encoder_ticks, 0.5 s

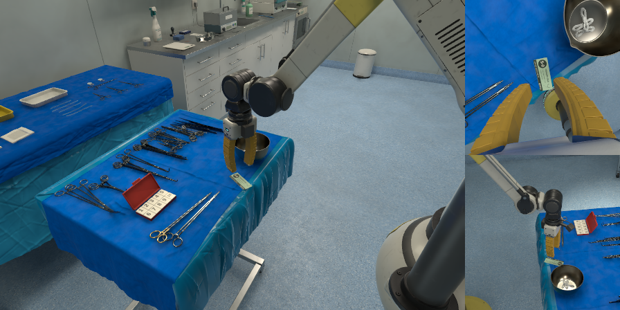R joints -34 47 144 0 90 15, 508 321 68, 0 -1 -100, 32 -95 0, 43. Torso joints 253. Camera -172 519 599, 80 -20 -57, -26 -97 -1
1662,2580,3683,2047,3076,2221,43,253

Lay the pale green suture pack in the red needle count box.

1659,2588,3682,2050,3072,2219,42,253
